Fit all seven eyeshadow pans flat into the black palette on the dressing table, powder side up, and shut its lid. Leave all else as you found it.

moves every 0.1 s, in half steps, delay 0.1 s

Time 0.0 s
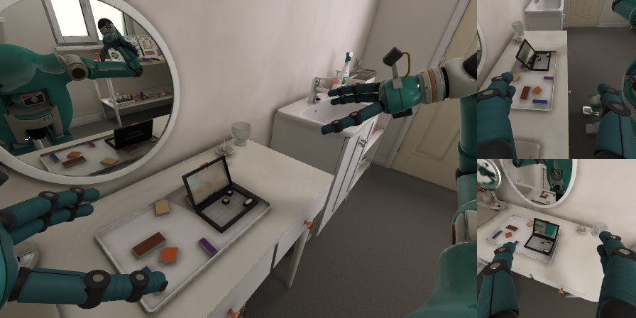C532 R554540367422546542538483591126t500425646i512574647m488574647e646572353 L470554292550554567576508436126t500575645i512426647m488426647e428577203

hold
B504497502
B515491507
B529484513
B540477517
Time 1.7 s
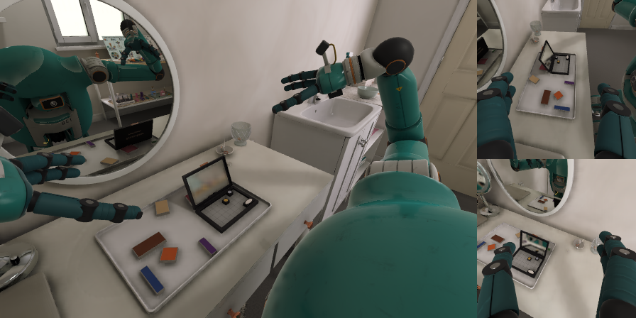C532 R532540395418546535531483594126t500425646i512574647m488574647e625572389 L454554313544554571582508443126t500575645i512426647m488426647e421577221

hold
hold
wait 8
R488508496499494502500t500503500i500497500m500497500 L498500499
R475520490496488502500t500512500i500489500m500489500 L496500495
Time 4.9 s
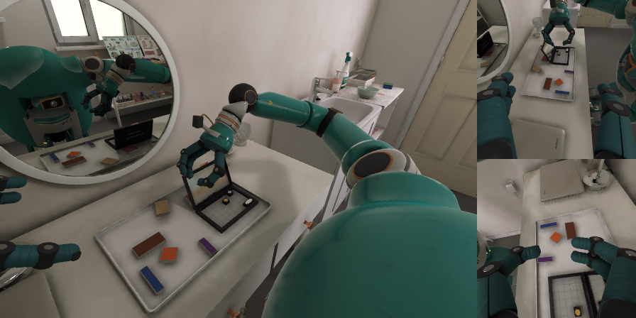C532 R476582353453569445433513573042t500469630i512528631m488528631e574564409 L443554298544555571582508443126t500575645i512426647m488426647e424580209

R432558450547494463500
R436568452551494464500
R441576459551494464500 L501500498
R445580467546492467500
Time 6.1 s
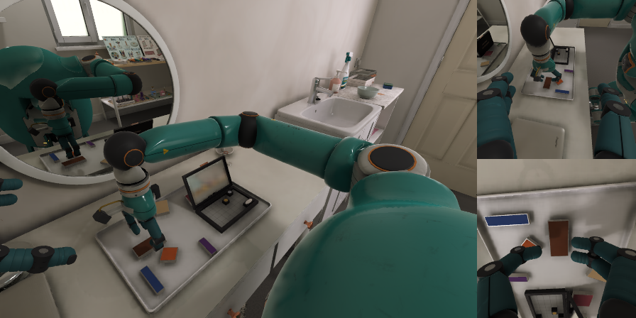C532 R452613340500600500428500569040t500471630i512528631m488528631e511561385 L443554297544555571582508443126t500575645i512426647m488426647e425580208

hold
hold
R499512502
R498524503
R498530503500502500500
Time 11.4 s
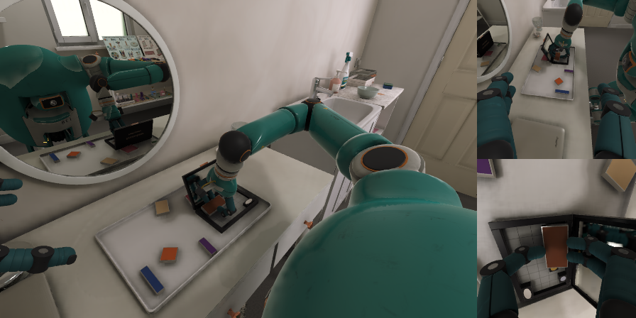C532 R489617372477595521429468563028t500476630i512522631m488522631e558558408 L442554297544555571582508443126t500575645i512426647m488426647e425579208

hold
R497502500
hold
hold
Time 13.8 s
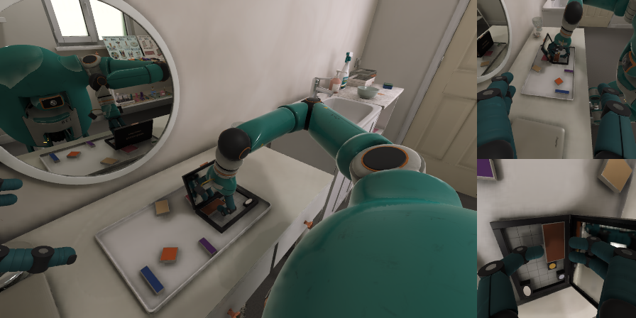C532 R488615372477595521429468563034t500474630i512525631m488525631e558557408 L443554297544555571582508443126t500575645i512426647m488426647e425579208

hold
R497496485494510498500t500496500i500504500m500504500
R490492467486520495500
R478490447480530490500
R467492431477540487500
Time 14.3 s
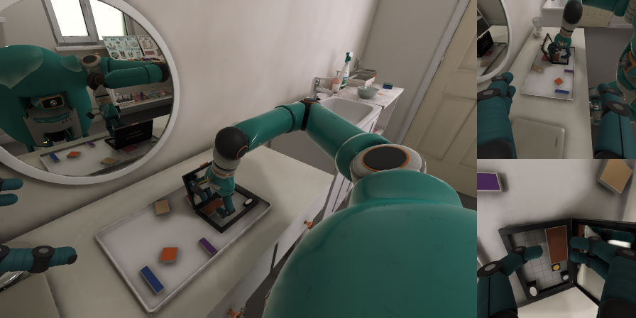C532 R487614367481597517435475572040t500470630i512528631m488528631e550559407 L443554297544555571582508443126t500575645i512426647m488426647e425579208

R457496418477548484500
R448502411477554484500
R440508411481556488500e397516447
R441512416487552490500
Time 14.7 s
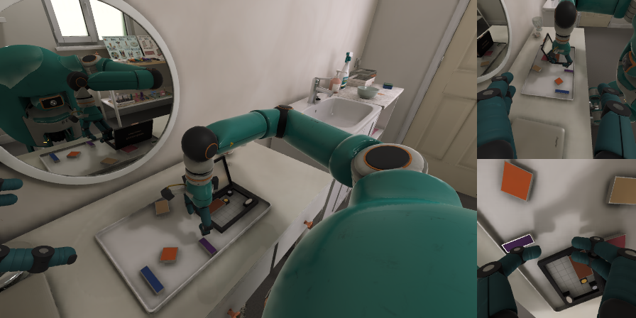C532 R478614352494600506460493592042t500470630i512529631m488529631e534562401 L443554297544555571582508443126t500575645i512426647m488426647e425579208

R451512429494542495500
R462512445497534498500
R474510465497522500500
R486506479499512502500
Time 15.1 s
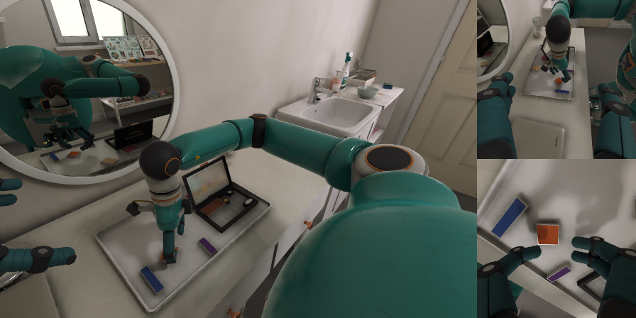C532 R467617335501600500494500600042t500470630i512529631m488529631e516566389 L442554297544555571582508443126t500575645i512426647m488426647e425580208

R495504491
hold
R500502500500500500500
hold
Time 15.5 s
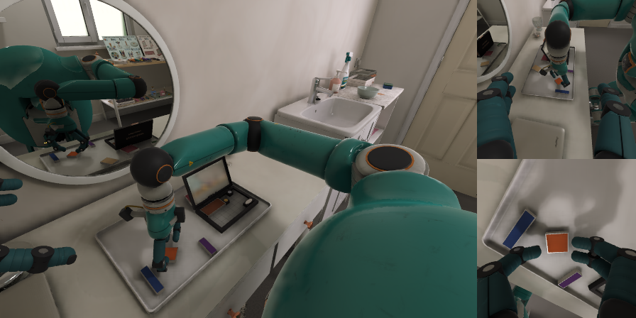C532 R466617333500600500498500600042t500470630i512529631m488529631e515566388 L443554297544555571582508443126t500575645i512426647m488426647e425580208

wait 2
R499508502
R498514503
R498516503
R499512502
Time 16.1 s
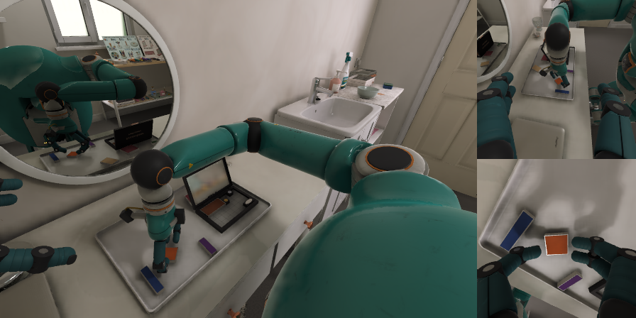C532 R465619334500600500498500600042t500470630i512529631m488529631e515567388 L443554297544555571582508443126t500575645i512426647m488426647e425580208

R500510500
hold
hold
R500502500
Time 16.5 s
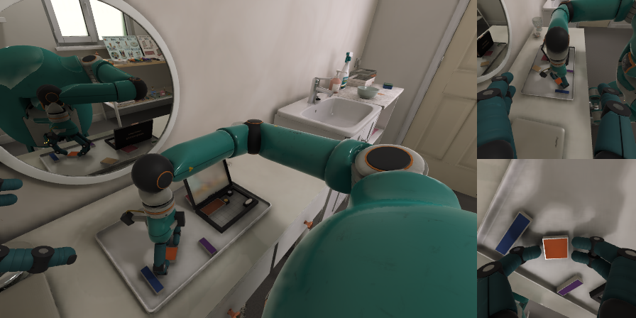C532 R465621334500600500498500600042t500470630i512529631m488529631e515568388 L442554297544555571582508443126t500575645i512426647m488426647e425580208

hold
hold
Rt500507500i500495500m500495500
Rt500508500
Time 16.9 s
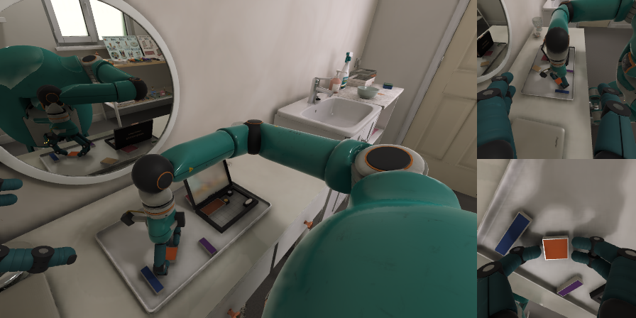C532 R465621334500600500498500600040t500471630i512528631m488528631e515568388 L442554297544555571582508443126t500575645i512426647m488426647e425580208

Ri500494500m500494500
Ri500494500m500494500
Rt500497499i500499499m500499499
Rt500499498i500498498m500498498
Rt500501498
R500496500t500503499i500497499m500497499
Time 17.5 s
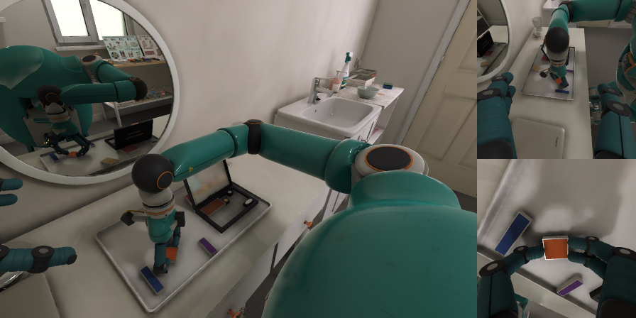C532 R465621334500600500498500600031t500474629i512523631m488523631e515568388 L443554297544555571582508443126t500575645i512426647m488426647e425580208

R500492500
R500484500
R502476501t500503499i500497499m500497499
R510472510500506500500t500504499i500496499
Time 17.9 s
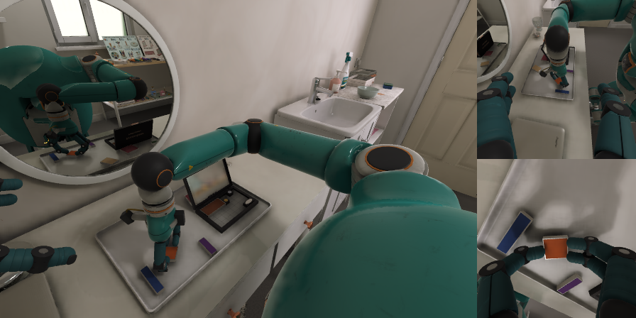C532 R465620334500600500498500600029t500475629i512522630m488522630e515567388 L442554297544555571582508443126t500575645i512426647m488426647e425580208

R522476524500512500500t500505498m500496499
R536484541500522500500t500506498i500496499
R547492554500530500500i500495499m500495499
R557494567500536500500
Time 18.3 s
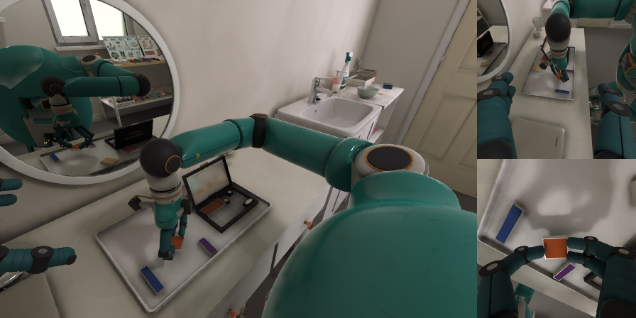C532 R471614340500600500510500600029t500476629i512522630m488522630e524564395 L442554297544554571582508443126t500575645i512426647m488426647e425580208

R565498573500540500500
R568500576498542499500
R568502576500542497500
R566504574501542498500
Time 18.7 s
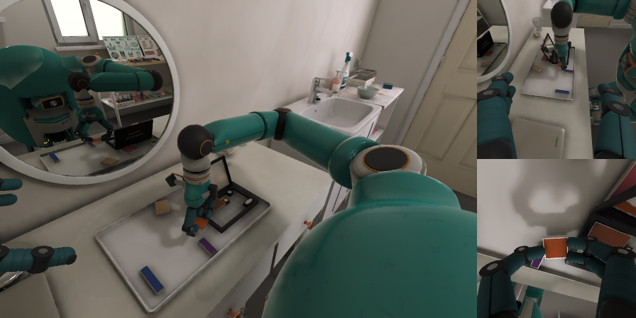C532 R483614354499600500535501594028t500476630i512521631m488521631e539563403 L442554297544554571582508443126t500575645i512426647m488426647e425580208

R563506572500540500500
R555506560500532500500e585476515
R542506548501526498500
R527504531500518497500
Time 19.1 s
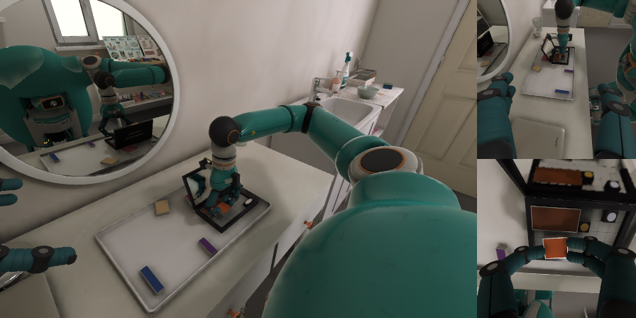C532 R498615370499600500562500578028t500476630i512521631m488521631e563559409 L443554297544554571582508443126t500575645i512426647m488426647e425580208

R515502517498510499500
R507502508
R502504501
hold
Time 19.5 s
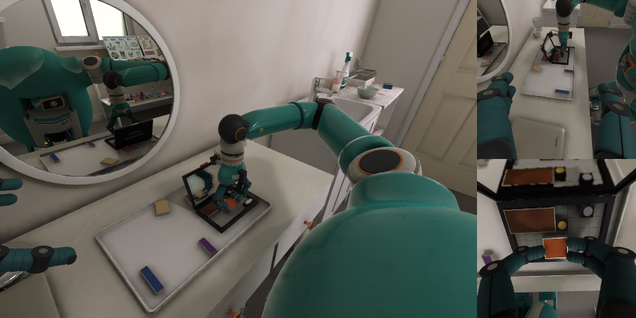C532 R501616373500600499567500574028t500476630i512521631m488521631e566558409 L443554297544555571582508443126t500575645i512426647m488426647e424580208

hold
R500502500
hold
hold
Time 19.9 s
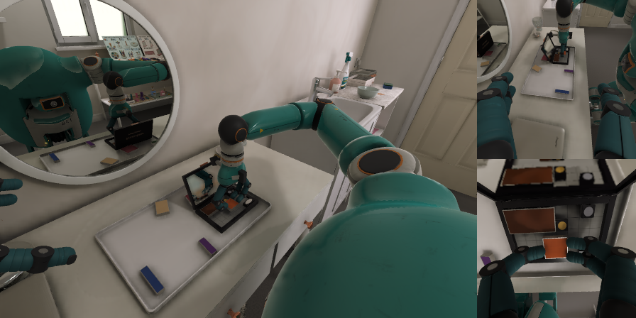C532 R501616373500600500567500574028t500476630i512521631m488521631e566558409 L442554297544555571582508443126t500575645i512426647m488426647e424580208

hold
R500500503503500500500
R499502504504502498500
R500504503
R499506502
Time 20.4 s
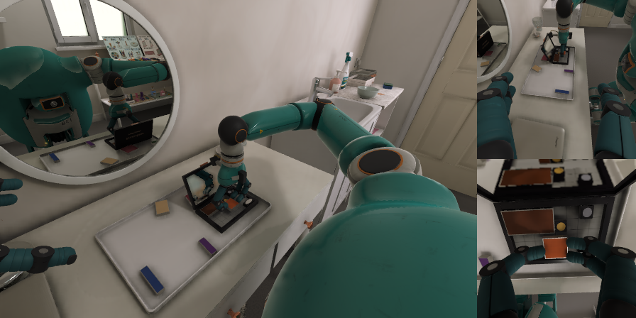C532 R501616374501600501568499574028t500476630i512521631m488521631e565558409 L443554297544555571582508443126t500575645i512426647m488426647e424580208

R499512502
R498516503
R498512503
hold
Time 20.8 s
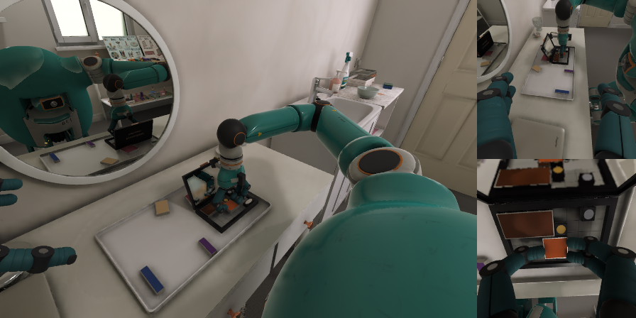C532 R501619374501600501568498574028t500476630i512521631m488521631e565559409 L442554297544555571582508443126t500575645i512426647m488426647e425580208

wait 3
Rt500503499i500498499m500498499
Rt500501500i500499500m500499500
Rt500498500i500502500m500502500
Rt500497500i500503500m500503500
Ri500504500m500504500
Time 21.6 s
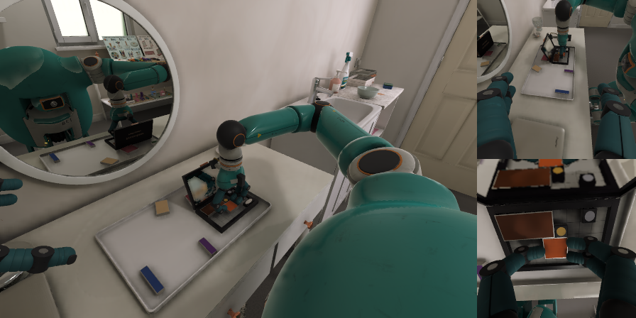C532 R501619374501600501568498574030t500475630i512522631m488522631e565560409 L442554297544555571582508443126t500575645i512426647m488426647e425580208

Rt500499500
hold
Rt500501500
R500498500
R500494500
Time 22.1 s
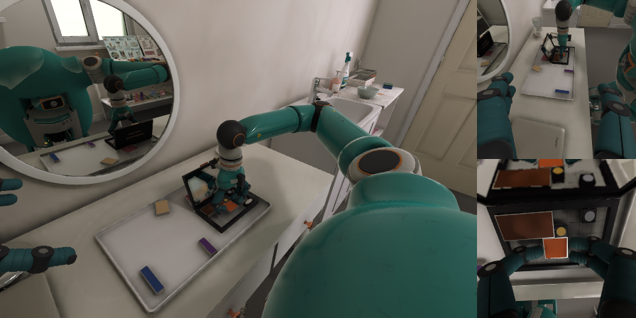C532 R501619374501600501568498574035t500473630i512525631m488525631e565560409 L442554297544555571582508443126t500575645i512426647m488426647e425580208

R500488500
R500486500
R500488500
hold
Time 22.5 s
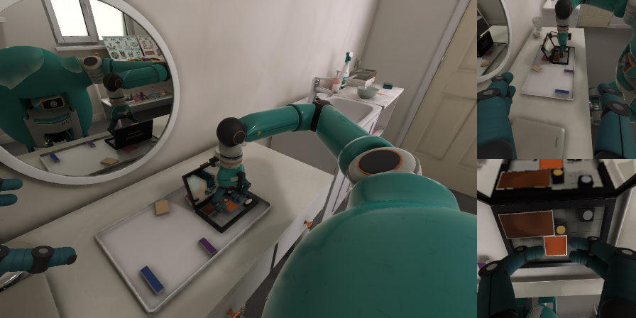C532 R501617374501600501568498573034t500474630i512525631m488525631e565559409 L442554297544555571582508443126t500575645i512426647m488426647e425580208

R500498500
hold
hold
R495496484t500505500i500494500m500495500
R487494465499502502500
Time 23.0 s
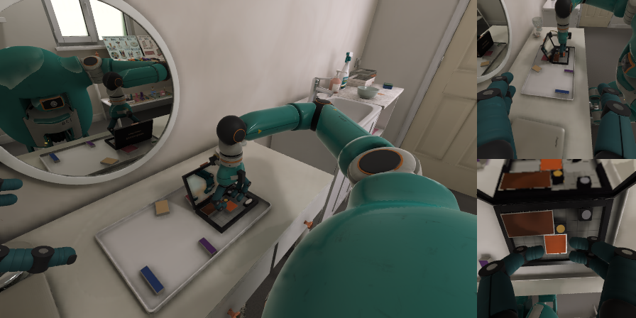C532 R501616374501600501568498573034t500474630i512525631m488525631e564559409 L443554297544555571582508443126t500575645i512426647m488426647e424580208

R477494439499504502500m500495500
R470494421500504500500t500500499i500499500m500499500
R464498406500506500500t500500499i500498499m500498499
R460504398499506502500t500501500i500499500m500499500
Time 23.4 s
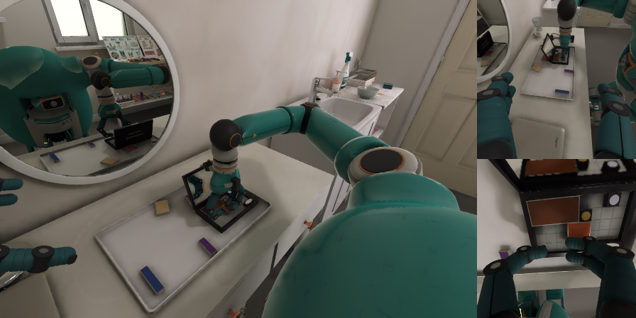C532 R496615362500600501569499572024t500478630i512520631m488520631e554561408 L443554297544555571582508443126t500575645i512426647m488426647e424580208

R466510407499506502500t500500499i500498499m500498499e407518466
R472512428t500502499i500497499m500496499
R482508455500502500500t500501500i500501500m500499500
R491506475t500501501i500501500
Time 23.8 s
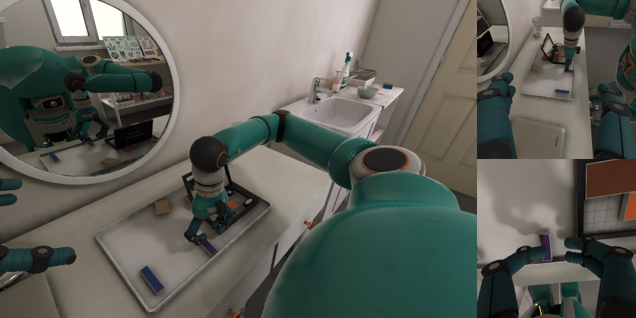C532 R488617343500600500572500569022t500479629i512518630m488518630e534566401 L442554297544555571582508443126t500575645i512426647m488426647e425580208

R496504489
Rm500501500
R500502500
hold
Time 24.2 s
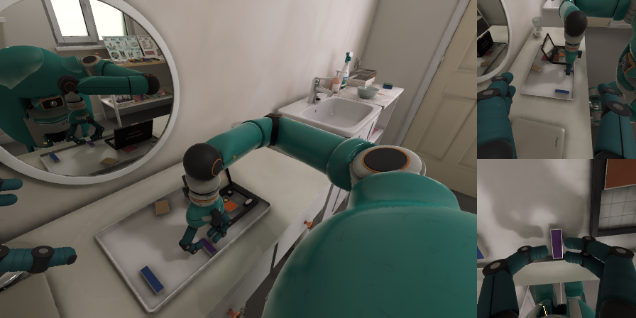C532 R487618340500600500573500569022t500480629i512519630m488519630e530567399 L442554297544555571582508443126t500575645i512426647m488426647e425580208

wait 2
R500506500
R501512498
R501514498
R502512501
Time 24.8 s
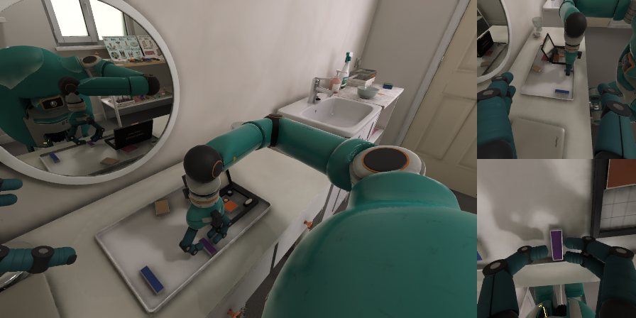C532 R487619340500600500573500569022t500480629i512519630m488519630e531568399 L442554297544555571582508443126t500575645i512426647m488426647e425580208

R500510500
R500506500
hold
hold
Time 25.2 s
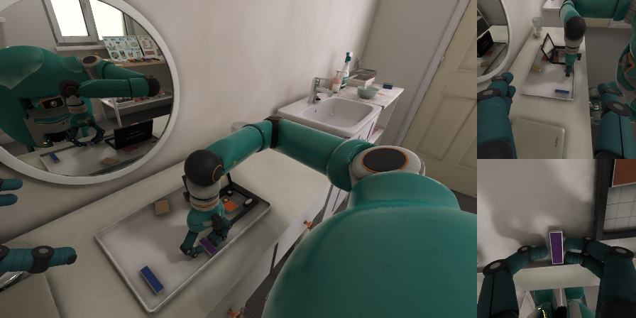C532 R487621340500600500573500569022t500480629i512519630m488519630e531569399 L442554297544555571582508443126t500575645i512426647m488426647e425580208

Rt500504500i500496500m500496500
Rt500505500i500495500m500495500
Rt500505500
Rt500504500i500495500m500495500
Rt500498500i500495500m500500501
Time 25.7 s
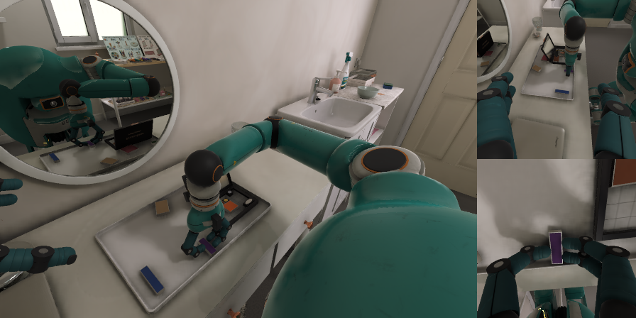C532 R487621340500600500573500569013t500484630i512515630m488515630e531569399 L442554297544555571582508443126t500575645i512426647m488426647e425580208

Rt500499499i500500499m500499499
Rt500502498i500499499m500498499
hold
Rt500503499i500498499m500497499
R500498500
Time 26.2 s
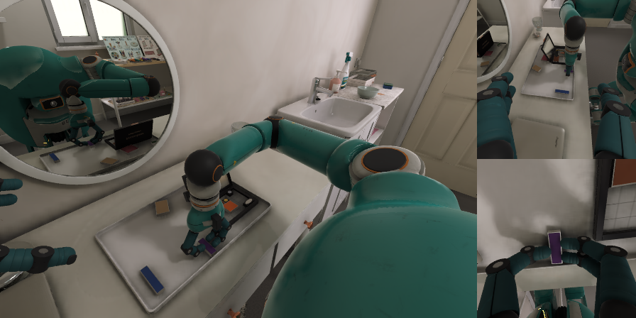C532 R487621340500600500573500569012t500484629i512513630m488514630e531569399 L442554297544555571582508443126t500575645i512426647m488426647e425580208

R500494500
R500484500t500503499i500498499
R502476501t500504498i500497499m500497499
R505474509500512500500
